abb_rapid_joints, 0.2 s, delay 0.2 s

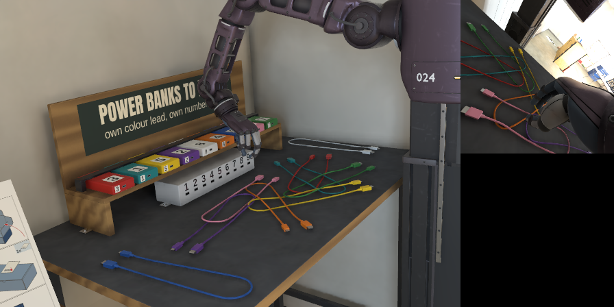R joints 5 113 -86 90 -3 60 11, 98 -488 944, 1 0 -100, 8 100 0, 18, tips 13 25 104, 20 54 105, 5 55 105, -8 33 55, -18 33 50. Torso joints 746. Base. Camera 1119 243 1322, -76 -59 -29, -59 80 -9
MoveAbsJ [4.6,112.8,-85.8,90.2,-3.2,59.6,11.3], vmax, fine, tool0;
g_MoveTo 17.6;
Set_thumb [13.1,24.5,103.8];
Set_index [19.6,54.3,105.0];
Set_middle [5.2,55.1,104.7];
Set_ring [-8.3,33.4,55.2];
Set_little [-18.3,33.1,49.6];
Set_torso [746.3];
Set_base [0.0,0.0,0.0];

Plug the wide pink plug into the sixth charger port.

MoveAbsJ [6.4,104.3,-95.1,79.3,1.9,61.7,2.9], vmax, fine, tool0;
g_MoveTo 21.6;
Set_thumb [12.2,21.8,104.6];
Set_index [19.8,56.1,105.0];
Set_middle [5.2,56.6,105.4];
Set_ring [-8.3,33.7,56.1];
Set_little [-18.2,33.1,49.5];
